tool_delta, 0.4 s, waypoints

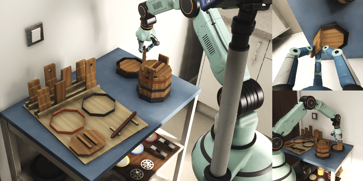R 109 953 1575, 0 98 22, -100 2 -8, 3, tips 0 -15 146, 5 5 143, -6 5 143. Base. Camera 1079, 5 61 79, 100 -7 0

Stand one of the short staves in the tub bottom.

R500500501500500500504t500498500i502501500m498501500 B500500500
